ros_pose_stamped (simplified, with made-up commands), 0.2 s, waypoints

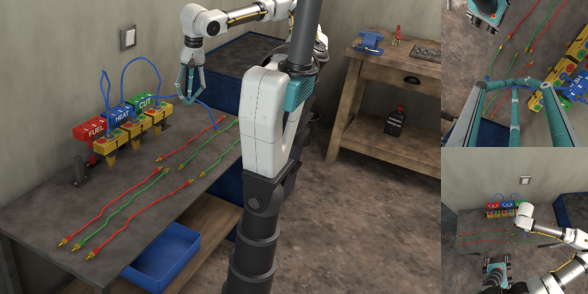R 422 -285 259, 3 0 -100, 100 -1 4, 0, tips 0 -4 200, 5 3 201, -4 4 201. Base. Camera -289 876 929, 38 -76 -53, -87 -49 8
pose: {position: {x: 0.4220, y: -0.2847, z: 0.2590}, orientation: {x: 0.709, y: 0.705, z: 0.011, w: 0.014}}
gripper: {position: 0.0000}
thumb: {thumb_x: 0.0000, thumb_y: -0.0036, thumb_z: 0.2002}
index: {index_x: 0.0046, index_y: 0.0029, index_z: 0.2007}
middle: {middle_x: -0.0037, middle_y: 0.0038, middle_z: 0.2011}
base: {forward: 0.0000, left: 0.0000, turn_left: 0.000}

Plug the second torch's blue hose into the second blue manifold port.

pose: {position: {x: 0.4242, y: -0.2907, z: 0.2487}, orientation: {x: 0.709, y: 0.705, z: 0.007, w: 0.011}}
gripper: {position: 0.0154}
thumb: {thumb_x: 0.0000, thumb_y: 0.0106, thumb_z: 0.1949}
index: {index_x: -0.0138, index_y: -0.0076, index_z: 0.1924}
middle: {middle_x: 0.0143, middle_y: -0.0083, middle_z: 0.1926}
base: {forward: -0.0001, left: 0.0001, turn_left: 0.000}
